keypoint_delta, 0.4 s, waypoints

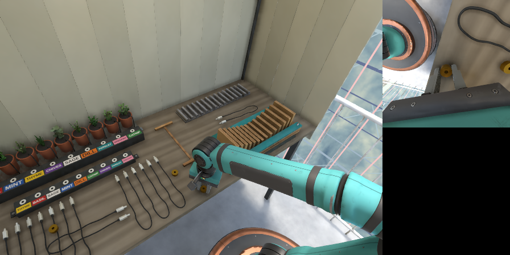R 70 788 458, 0 100 0, -92 0 39, 27. Base. Camera 805, 2 70 71, 100 -3 0

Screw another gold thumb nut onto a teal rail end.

R501483507475501512524501489 B500500500
